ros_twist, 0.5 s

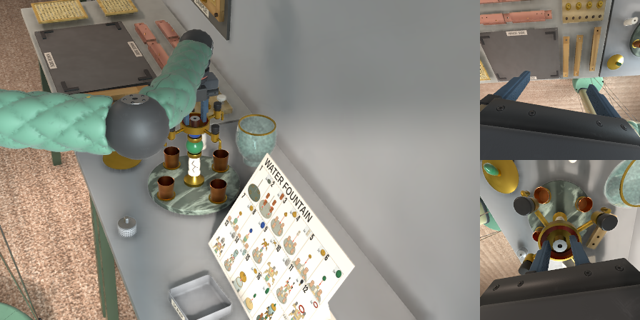R 733 79 231, 0 0 -100, 96 27 0, 37. L 518 637 477, 0 0 -100, 0 -100 0, 110. Base. Camera 630 -1426 1185, 12 80 -58, 99 -11 5

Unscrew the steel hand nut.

right_twist: {linear: {x: 0.000, y: -0.004, z: 0.000}, angular: {x: 0.00, y: 0.00, z: 0.00}}
right_gripper: {position: 0.037}
left_twist: {linear: {x: 0.000, y: 0.000, z: 0.000}, angular: {x: 0.00, y: 0.00, z: 0.00}}
left_gripper: {position: 0.110}
cmd_vel: {linear: {x: 0.000, y: 0.000}, angular: {z: 0.000}}
